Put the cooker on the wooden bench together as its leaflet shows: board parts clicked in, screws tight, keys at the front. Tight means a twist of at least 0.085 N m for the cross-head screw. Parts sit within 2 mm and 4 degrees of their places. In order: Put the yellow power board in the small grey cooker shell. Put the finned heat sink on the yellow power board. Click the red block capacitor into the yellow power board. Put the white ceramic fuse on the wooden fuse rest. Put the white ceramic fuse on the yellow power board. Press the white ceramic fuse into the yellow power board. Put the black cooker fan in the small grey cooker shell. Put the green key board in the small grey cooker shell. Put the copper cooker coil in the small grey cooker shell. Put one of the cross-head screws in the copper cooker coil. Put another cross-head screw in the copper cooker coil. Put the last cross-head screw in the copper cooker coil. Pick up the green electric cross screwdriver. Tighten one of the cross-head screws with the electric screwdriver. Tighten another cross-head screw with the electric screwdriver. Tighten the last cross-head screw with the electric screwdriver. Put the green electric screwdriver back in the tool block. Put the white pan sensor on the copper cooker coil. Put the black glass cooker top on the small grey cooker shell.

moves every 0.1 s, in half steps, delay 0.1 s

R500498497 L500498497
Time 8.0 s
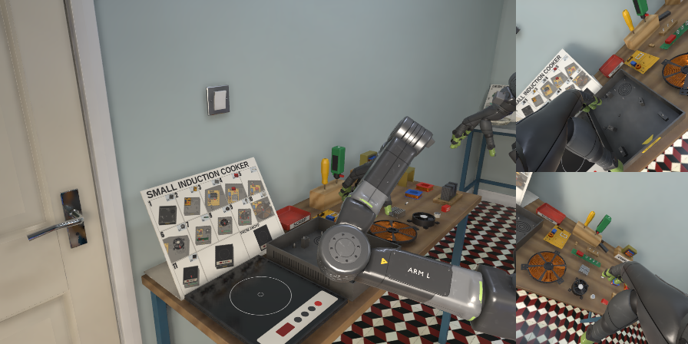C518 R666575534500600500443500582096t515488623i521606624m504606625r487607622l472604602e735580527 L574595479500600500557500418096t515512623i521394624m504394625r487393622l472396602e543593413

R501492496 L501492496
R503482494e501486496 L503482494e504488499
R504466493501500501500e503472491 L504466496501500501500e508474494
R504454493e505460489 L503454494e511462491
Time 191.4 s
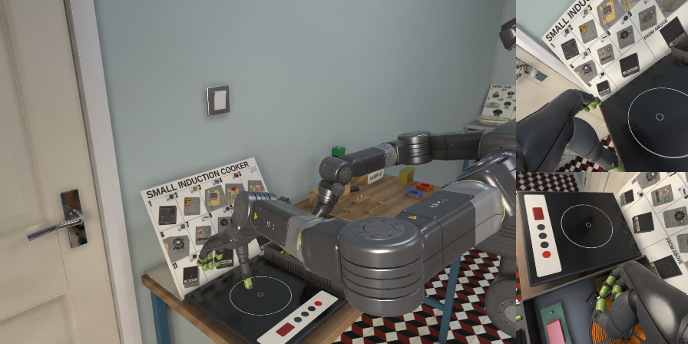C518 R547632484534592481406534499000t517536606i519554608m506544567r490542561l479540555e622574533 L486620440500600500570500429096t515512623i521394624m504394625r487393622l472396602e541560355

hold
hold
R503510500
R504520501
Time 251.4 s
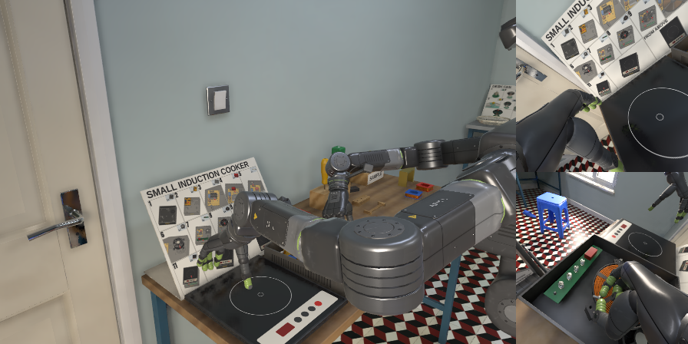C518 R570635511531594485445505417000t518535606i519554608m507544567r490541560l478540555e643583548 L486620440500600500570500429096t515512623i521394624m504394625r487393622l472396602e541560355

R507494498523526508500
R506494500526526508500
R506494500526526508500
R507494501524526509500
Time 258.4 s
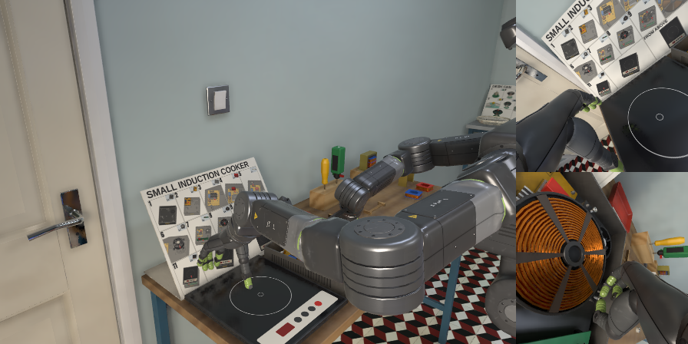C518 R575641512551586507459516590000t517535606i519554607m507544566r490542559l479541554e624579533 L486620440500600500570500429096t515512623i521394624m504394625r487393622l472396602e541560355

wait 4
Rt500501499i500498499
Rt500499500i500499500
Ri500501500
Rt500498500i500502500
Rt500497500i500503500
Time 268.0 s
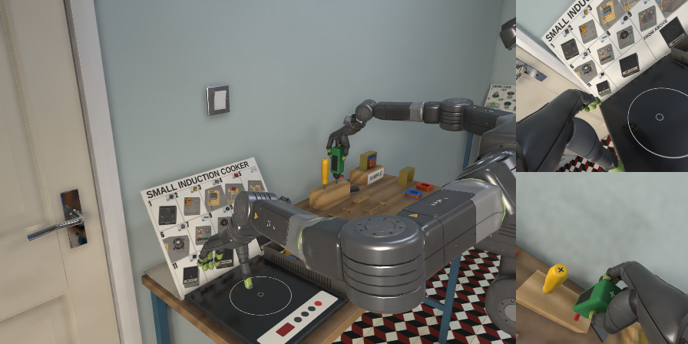C518 R583606624500600500428500570036t515520624i523571625m506571625r490540560l479540555e665554563 L486620440500600500570500429096t515512623i521394624m504394625r487393622l472396602e541560355

R503472500t503535488r500501497l500501498
R503452500
R504440499
R501432499r499501499l500501499
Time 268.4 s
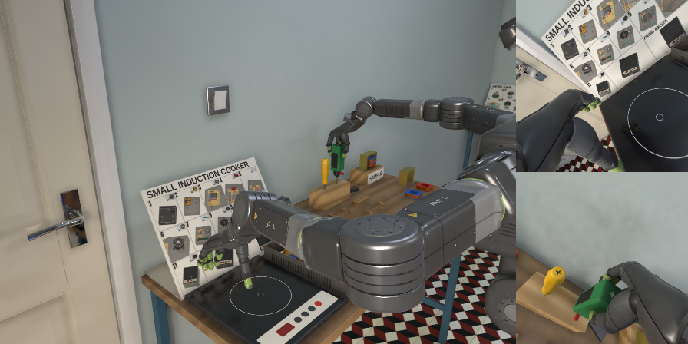C518 R583601624500600500428500570036t515520624i523571625m506571625r490541557l479541552e665551563 L486620440500600500570500429096t515512623i521394624m504394625r487393622l472396602e541560355

R501432499
R501436499
R501448499r500501499l500501499
R501460499e491476495
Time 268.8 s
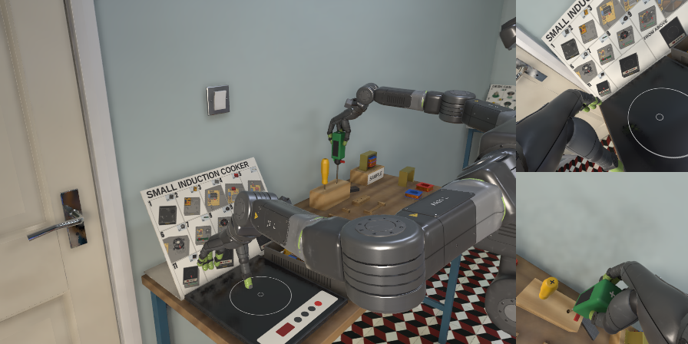C518 R583589624500600500428500570036t515520624i523571625m506571625r490542557l478541552e664547562 L486620440500600500570500429096t515512623i521394624m504394625r487393622l472396602e541560355

hold
hold
hold
hold
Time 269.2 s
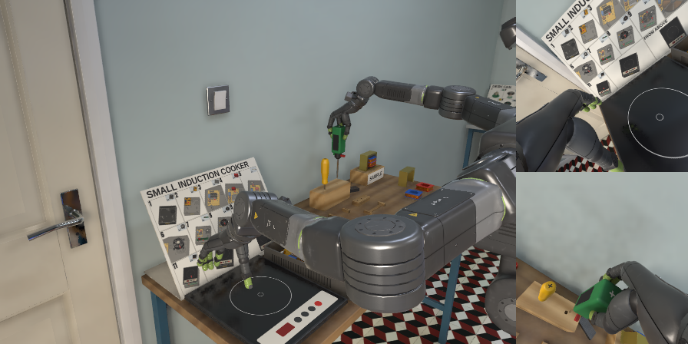C518 R583585624500600500428500570036t515520624i523571625m506571625r490542556l478542551e663544561 L486620440500600500570500429096t515512623i521394624m504394625r487393622l472396602e541560355

R507486484
R513476463
R520478433
R527488409
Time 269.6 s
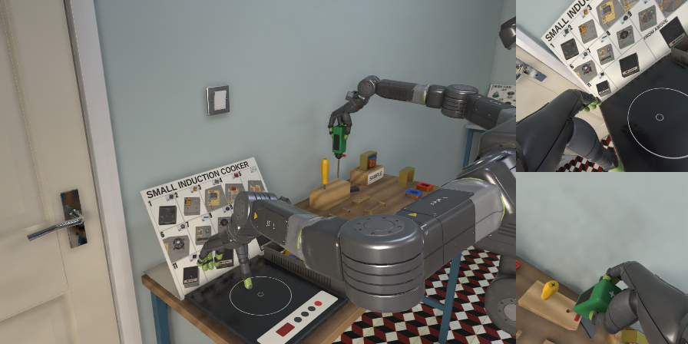C518 R583583621500600500428500570036t515520624i523571625m506571625r490542556l478542551e667543562 L486620440500600500570500429096t515512623i521394624m504394625r487393622l472396602e541560355

R530496393497498500500
R529496392e566486500
R526496392e559484496
R526496392497498500500e549484495
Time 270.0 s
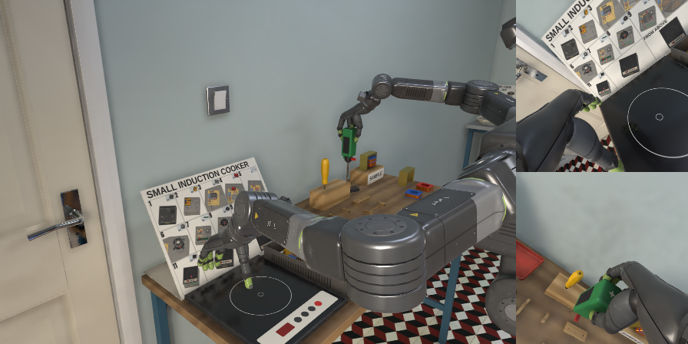C518 R590582598499600500428500569036t515520624i523571625m506571625r490542556l478542551e686539563 L486620440500600500570500429096t515512623i521394624m504394625r487393622l472396602e541560355

R521496392
R512496389
R496496391
R484496393499498501500
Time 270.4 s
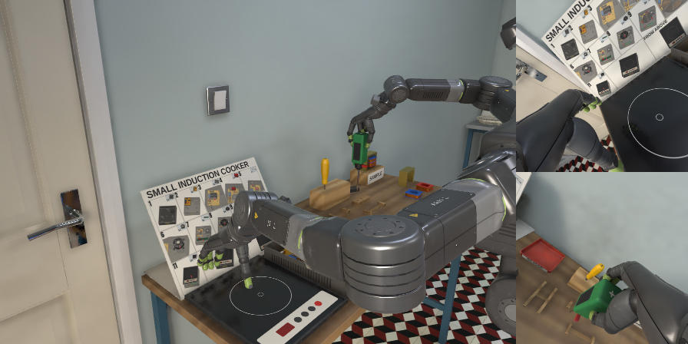C518 R593582579499600499427500569036t515520624i523571625m506571625r490542556l478542551e691538563 L486620440500600500570500429096t515512623i521394624m504394625r487393622l472396602e541560355

R474496392
R468496395e448474494
R465496395499498499500e439470491
R465496395e433472489
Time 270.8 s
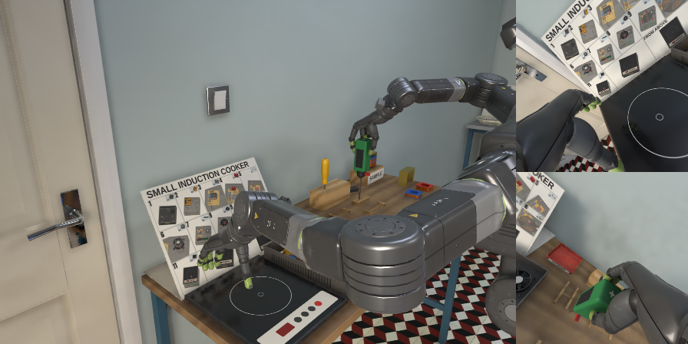C518 R588582554499600499427500568036t515520624i523571625m506571625r490542556l478542551e681533562 L486620440500600500570500429096t515512623i521394624m504394625r487393622l472396602e541560355

R468496397497498500500e430478486
R468494397e426478482
R467494399e423474476
R467498396e416476469
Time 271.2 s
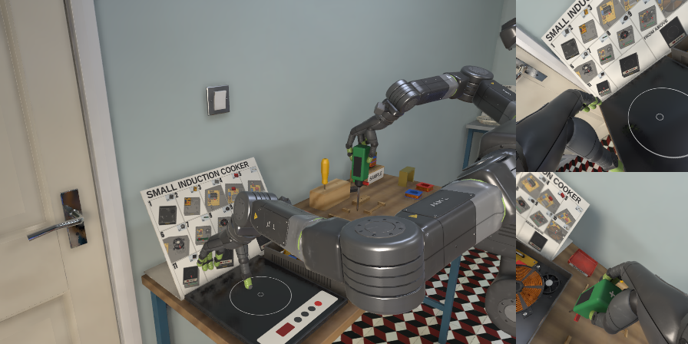C518 R581582532499600498426500567036t515520624i523571625m506571625r490542556l478542551e666528558 L486620440500600500570500429096t515512623i521394624m504394625r487393622l472396602e541560355

R468502400499498501500e417482465
R473512410e424490466
R485528444
R495542476
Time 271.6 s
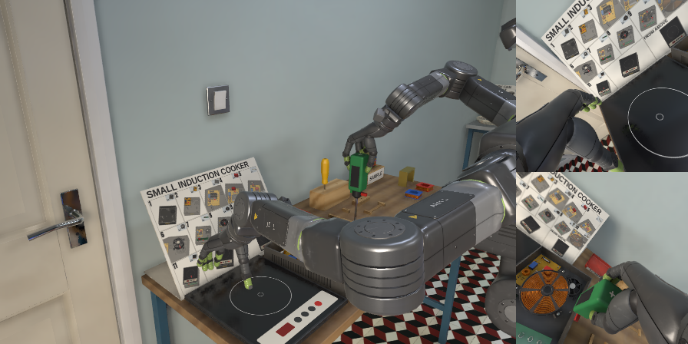C518 R575583515498600498425500567036t515520624i523571625m506571625r490542556l478542551e654526552 L486620440500600500570500429096t515512623i521394624m504394625r487393622l472396602e541560355

R503532497
hold
hold
hold
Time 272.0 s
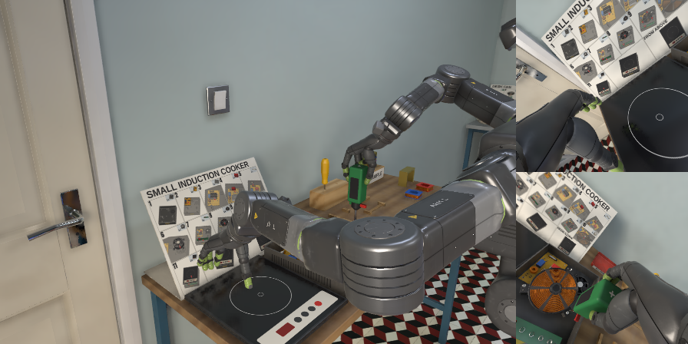C518 R574590512498600497425501567036t515520624i523571625m506571625r490542556l478542551e650528552 L486620440500600500570500429096t515512623i521394624m504394625r487393622l472396602e541560355

R501496499
R503500500
R501504501
R501508501
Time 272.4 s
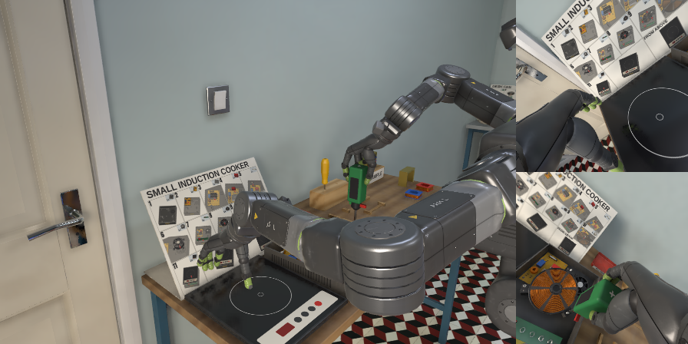C518 R574590511498600497425500566036t515520624i523571625m506571625r490542556l478542551e650529551 L486620440500600500570500429096t515512623i521394624m504394625r487393622l472396602e541560355

R500506500
R501506499
R503506500
R503508500
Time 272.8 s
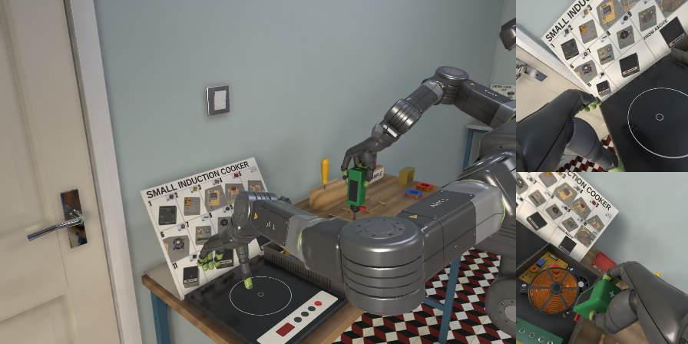C518 R574592511498600497425501567036t515520624i523571625m506571625r490542556l478542551e649530552 L486620440500600500570500429096t515512623i521394624m504394625r487393622l472396602e541560355

R503506500
R503506500
R503504500
R503502500
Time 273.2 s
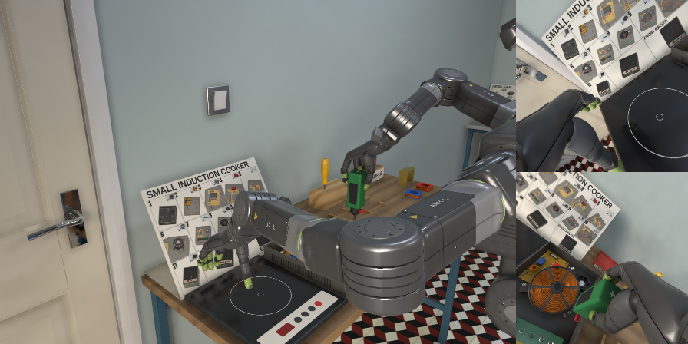C518 R574594511498600497425501567036t515520624i523571625m506571625r490542556l478542551e649531552 L486620440500600500570500429096t515512623i521394624m504394625r487393622l472396602e541560355

hold
hold
hold
hold
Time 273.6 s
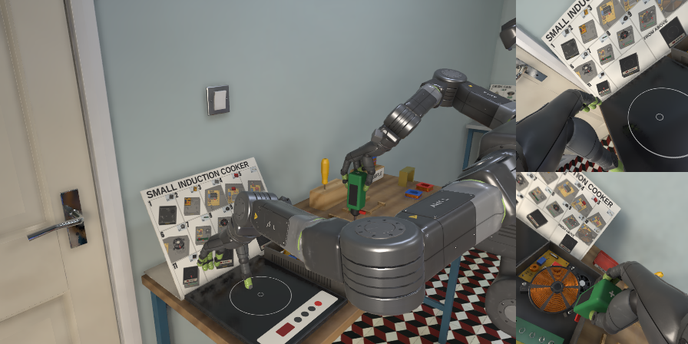C518 R574595511498600497425501566036t515520624i523571625m506571625r490542556l478542551e649531552 L486620440500600500570500429096t515512623i521394624m504394625r487393622l472396602e541560355

R503502500
R503504500
R503508500
hold
R503508500501500499500
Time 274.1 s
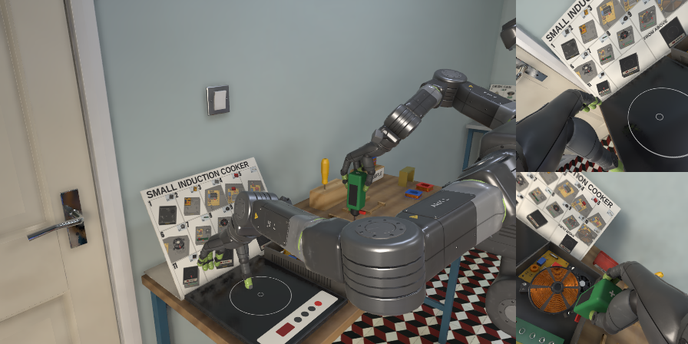C518 R574595511498600497425500566035t514520624i523571625m506571625r490542556l478542551e648532552 L486620440500600500570500429096t515512623i521394624m504394625r487393622l472396602e541560355

R503510500
hold
hold
hold
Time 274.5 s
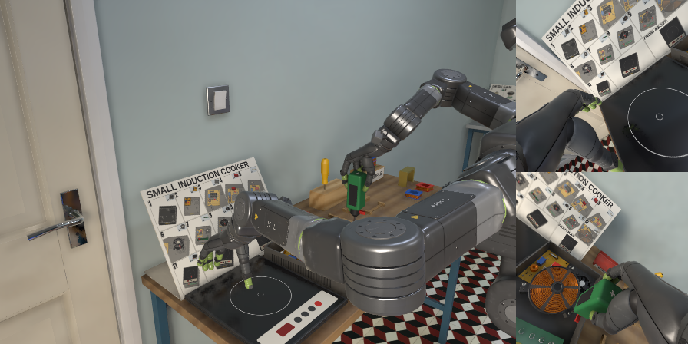C518 R573595511498600498425500566035t514520624i523571625m506571625r490542556l478542551e648532552 L486620440500600500570500429096t515512623i521394624m504394625r487393622l472396602e541560355

hold
hold
hold
R504510501
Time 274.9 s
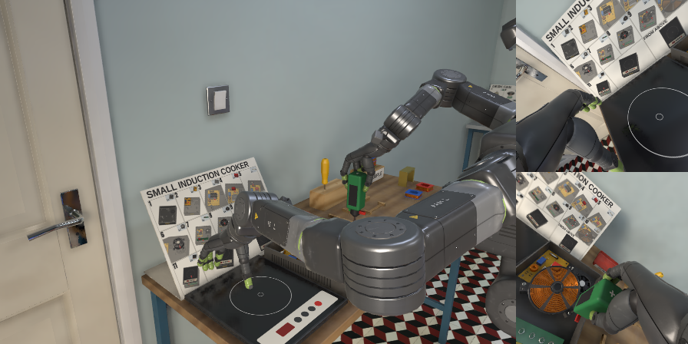C518 R573595511498600498425500566035t514520624i523571625m506571625r490542556l478542551e648532552 L486620440500600500570500429096t515512623i521394624m504394625r487393622l472396602e541560355

hold
hold
hold
hold
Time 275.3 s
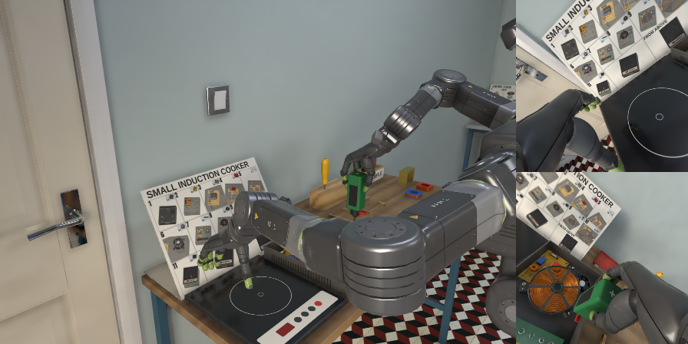C518 R573596511498600498425500566035t514520624i523571625m506571625r490542556l478542551e648532552 L486620440500600500570500429096t515512623i521394624m504394625r487393622l472396602e541560355

hold
R503510500
hold
hold
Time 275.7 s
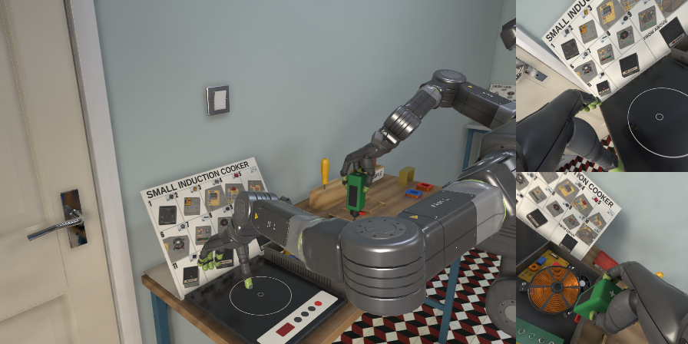C518 R573596511498600498425500566035t514520624i523571625m506571625r490542556l478542551e648532552 L486620440500600500570500429096t515512623i521394624m504394625r487393622l472396602e541560355

hold
R504510501
hold
hold
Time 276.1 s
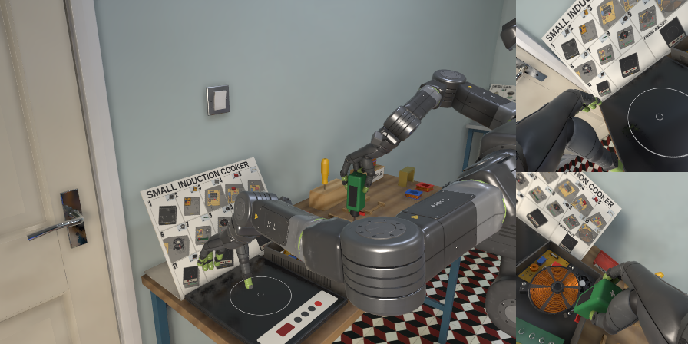C518 R573596511498600498425500566035t514520624i523571625m506571625r490542556l478542551e648532552 L486620440500600500570500429096t515512623i521394624m504394625r487393622l472396602e541560355

hold
R504510501
hold
hold
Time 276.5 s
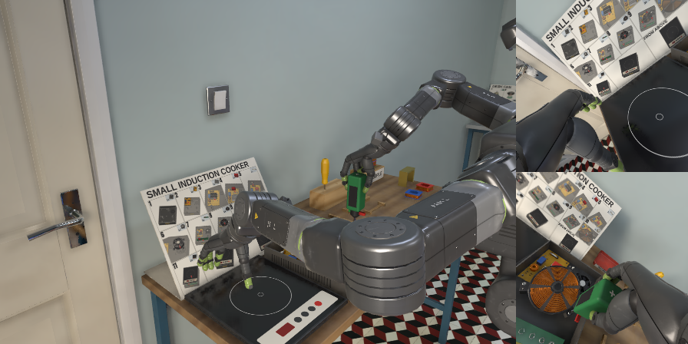C518 R573596511498600498425500566035t514520624i523571625m506571625r490542556l478542551e648532552 L486620440500600500570500429096t515512623i521394624m504394625r487393622l472396602e541560355

R504510501
hold
hold
hold
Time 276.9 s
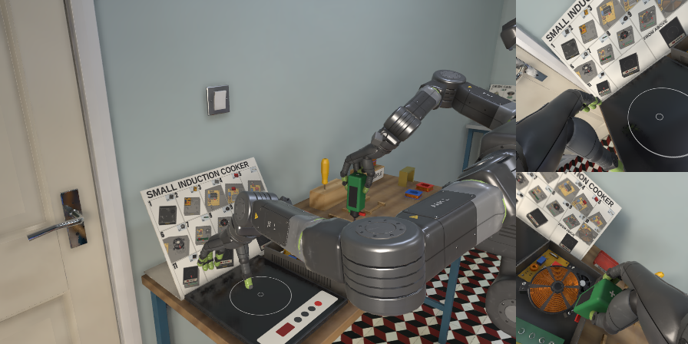C518 R573596511498600498425500566035t514520624i523571625m506571625r490542556l478542551e648532552 L486620440500600500570500429096t515512623i521394624m504394625r487393622l472396602e541560355

R501510501
hold
R504510501
hold
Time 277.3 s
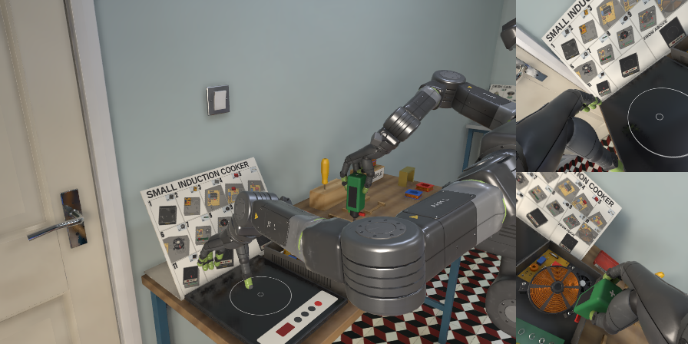C518 R573597511498600498425500566035t514520624i523571625m506571625r490542556l478542551e648532552 L486620440500600500570500429096t515512623i521394624m504394625r487393622l472396602e541560355

hold
hold
hold
R503508500
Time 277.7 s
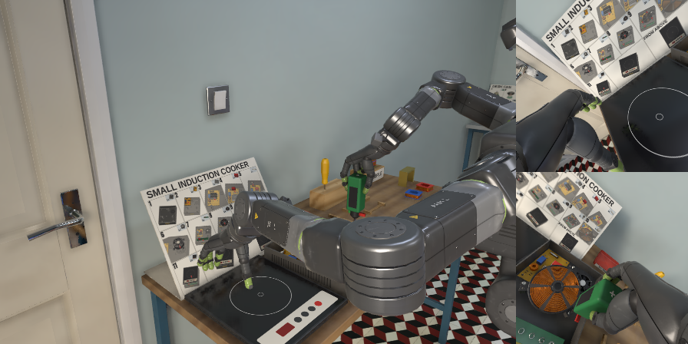C518 R573597511498600498425500566035t513521624i524571625m506572625r490542556l478542551e648533552 L486620440500600500570500429096t515512623i521394624m504394625r487393622l472396602e541560355

R503510500
R504510501500500500500
hold
Rt510534489m499481493r500501500
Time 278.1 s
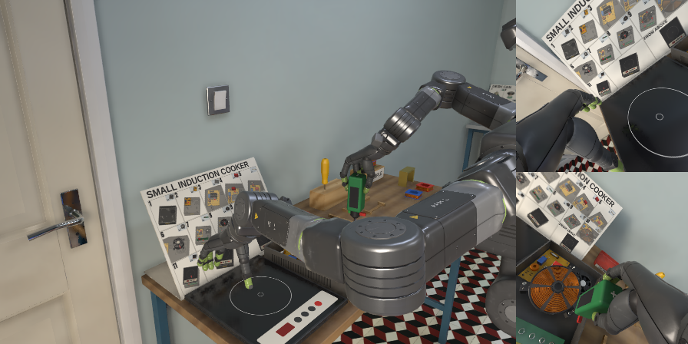C518 R573597511498600498425500566035t509521624i524570625m506573625r490542556l478542551e648533552 L486620440500600500570500429096t515512623i521394624m504394625r487393622l472396602e541560355

hold
Rt514535489i498485496m499480493
hold
Rt518536488i497487496
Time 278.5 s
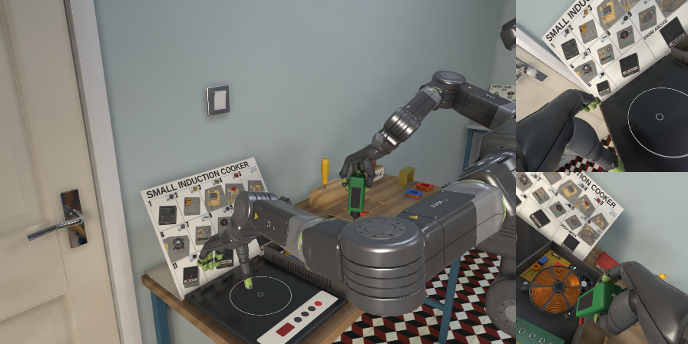C518 R573597511498600498424500565034t506521623i525568625m509573625r490544556l478542551e648533552 L486620440500600500570500429096t515512623i521394624m504394625r487393622l472396602e541560355

hold
Rt520536488
hold
Rt521536488
R503508503t522537487i497486496m497479492
R503504503
R503502503500498500500t523537487
R503498503500486500500
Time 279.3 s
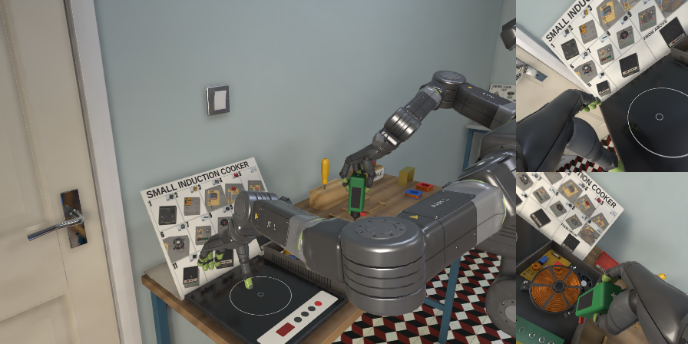C518 R573597511498600498423500564035t507520623i524568625m508573625r490544556l478542551e648533552 L486620440500600500570500429096t515512623i521394624m504394625r487393622l472396602e541560355

R503498503500472500500
R503496503500464500500
R501496501500460500500
R501494499500462500500t517538486i497483495m498482493e526502511
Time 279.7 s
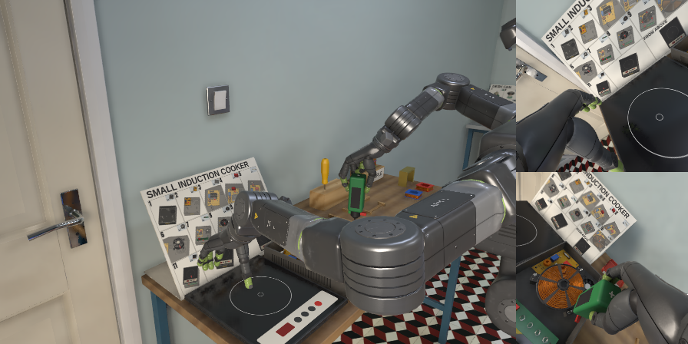C518 R574597511499600498409500541036t517519624i524570625m507571625r490543556l478542551e655535556 L486620440500600500570500429096t515512623i521394624m504394625r487393622l472396602e541560355

R501494499500472500500t513537486
hold
Rt506536487m499485494
R503492500499502501500
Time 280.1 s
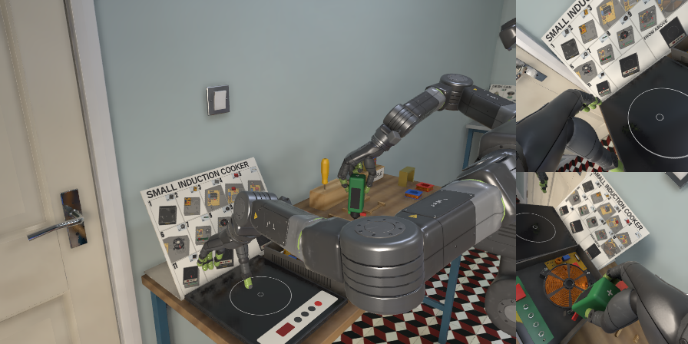C518 R573597511500600498404500528035t522520624i523571626m506570625r490543556l478542551e657535557 L486620440500600500570500429096t515512623i521394624m504394625r487393622l472396602e541560355

hold
Rt504536487
hold
R503492500500500500500t503536487
R503492500500490500500
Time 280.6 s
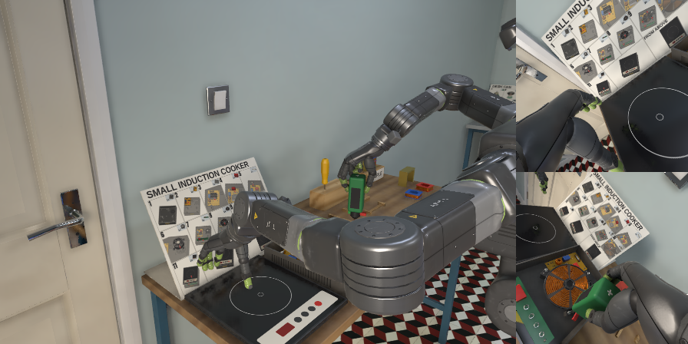C518 R573597511499600497404500528035t521520624i523571626m505570625r490543556l478542551e657536557 L486620440500600500570500429096t515512623i521394624m504394625r487393622l472396602e541560355

R503492500500482500500t502535488
R503492500500480500500
R503494500499484501500
Rt499535488
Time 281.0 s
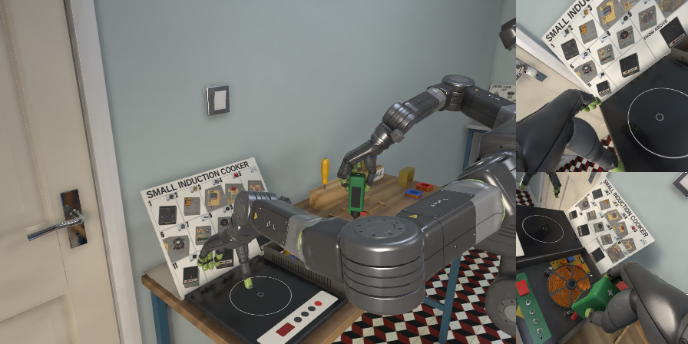C518 R573596511500600498401500515035t523520624i522571626m505569625r490543556l478542551e660537558 L486620440500600500570500429096t515512623i521394624m504394625r487393622l472396602e541560355

R503498500500496500500
Rt497535488i500481494
hold
hold
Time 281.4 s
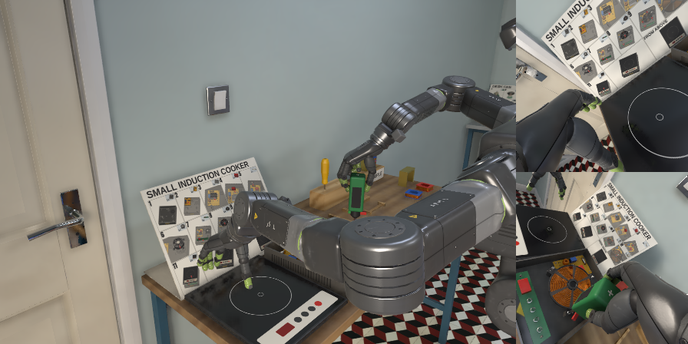C518 R573596511500600498401500513035t520520624i523571625m505569625r490543556l478542551e660537559 L486620440500600500570500429096t515512623i521394624m504394625r487393622l472396602e541560355

R503494500
R503492500t499535488i498482495
R503490500
R503488500
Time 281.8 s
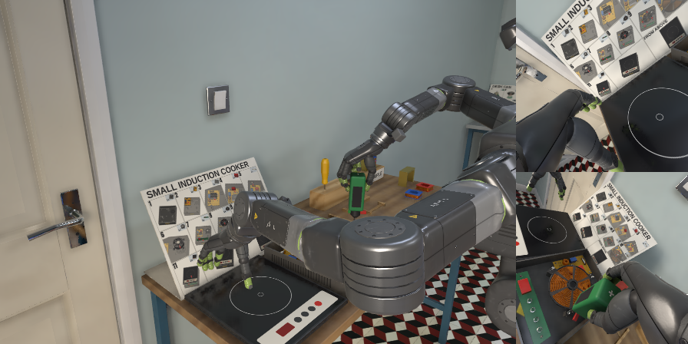C518 R573596511500600498401500513035t517520624i524571625m505571625r490543556l478542551e660537559 L486620440500600500570500429096t515512623i521394624m504394625r487393622l472396602e541560355

hold
hold
hold
R501474499
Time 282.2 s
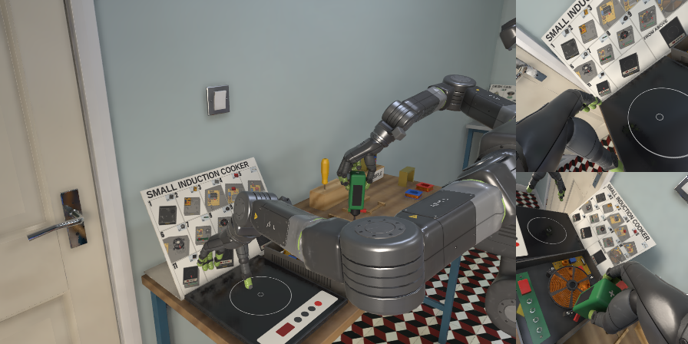C518 R573595511500600498401500513035t516520624i524571625m505571625r490543556l478542551e660536558 L486620440500600500570500429096t515512623i521394624m504394625r487393622l472396602e541560355

R497454494500504500500
R477454475500516500500e463462475
R457472453500528500500e427460458
R444488440500534500500
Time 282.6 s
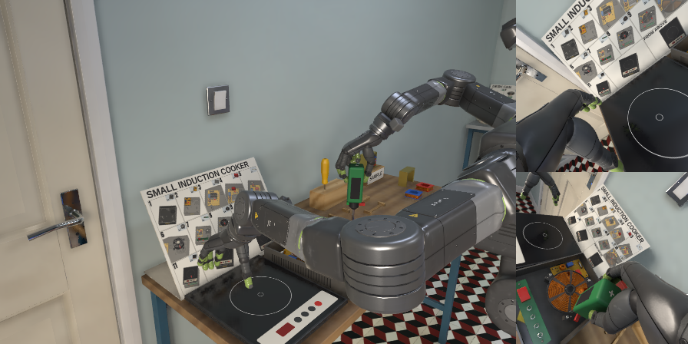C518 R570588508500600497402500521035t516520624i524571625m505571625r490543556l478542551e658532556 L486620440500600500570500429096t515512623i521394624m504394625r487393622l472396602e541560355

R441494440500538500500
R442496442500538500500t501535488m500483494
R442496442501538501500
R444496440501538501500
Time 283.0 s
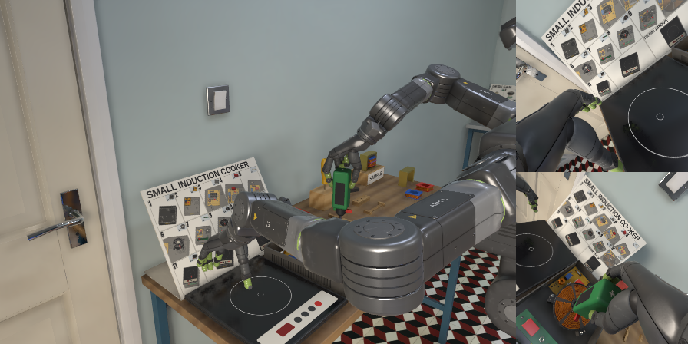C518 R556588494500600498412501548035t515521624i524571625m506571625r490543556l478542551e634527540 L486620440500600500570500429096t515512623i521394624m504394625r487393622l472396602e541560355

R447496443500536503500e418518424
R458506457500528503500e435540446
R473516471500518500500e451550464
R490512487500510500500
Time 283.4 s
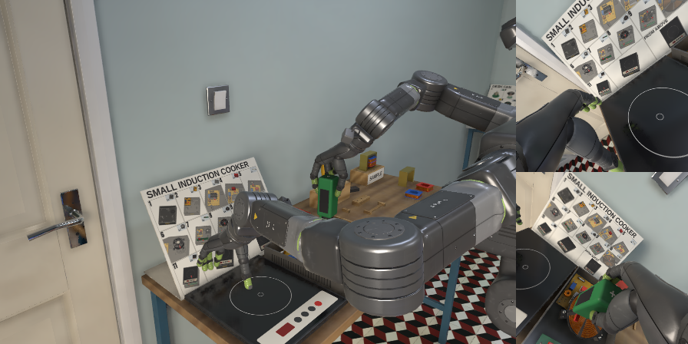C518 R547589484499600498424500565035t514521624i524571625m506572626r490543556l478542551e621533528 L486620440500600500570500429096t515512623i521394624m504394625r487393622l472396602e541560355

R499502496
hold
hold
hold
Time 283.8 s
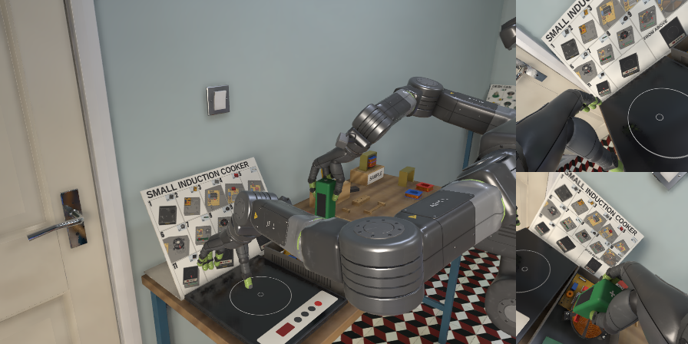C518 R546590484498600498425500566035t514521624i524571625m506572626r490543556l478542551e620535527 L486620440500600500570500429096t515512623i521394624m504394625r487393622l472396602e541560355

R503500500
R503504503e494522503
R504508501e494530506
R504508501e494528503
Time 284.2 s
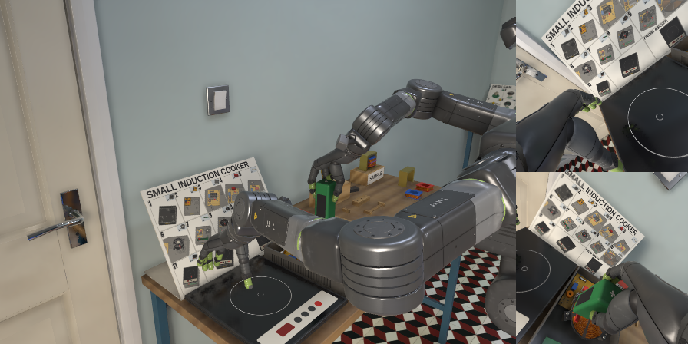C518 R546591484498600498425500566035t514521624i524571625m506572626r490543556l478542551e620536528 L486620440500600500570500429096t515512623i521394624m504394625r487393622l472396602e541560355

R504510501e494516500
R503506500
R503504500501498501500
R504508499
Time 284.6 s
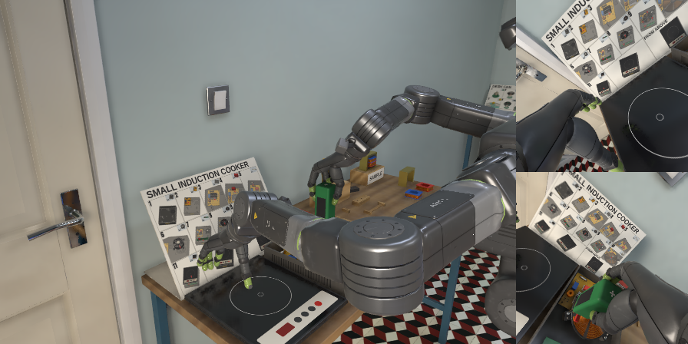C518 R546593484498600498425500566035t514521624i524571625m506572626r490543556l478542551e619540529 L486620440500600500570500429096t515512623i521394624m504394625r487393622l472396602e541560355

Rt504534489m499482493
R503496500
hold
hold
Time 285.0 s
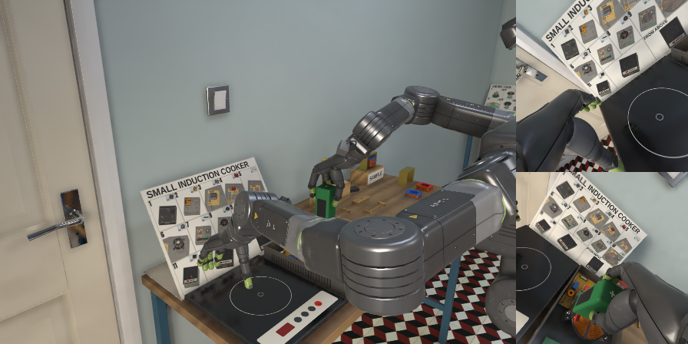C518 R546594484498600499425499566036t515520624i524571625m506571626r490543556l478542551e619541529 L486620440500600500570500429096t515512623i521394624m504394625r487393622l472396602e541560355

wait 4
R504492501
R503490503
R503492503500502500500
R503496503 L503496500
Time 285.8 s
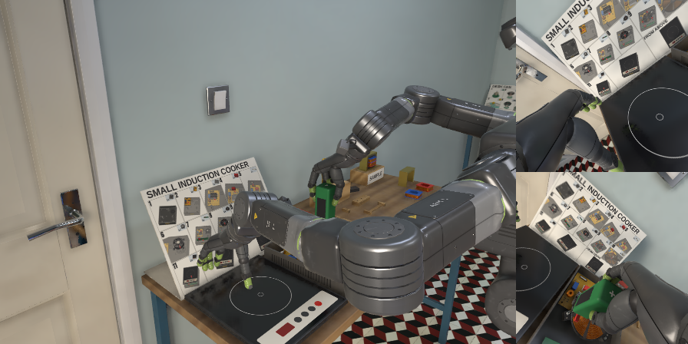C518 R546594484498600499425500566036t515520624i524571625m506571625r490543556l478542551e619540529 L486620440500600500570500429096t515512623i521394624m504394625r487393622l472396602e541560355

R501502501
R501504501497500500500
R503502500
R504496501500500500500
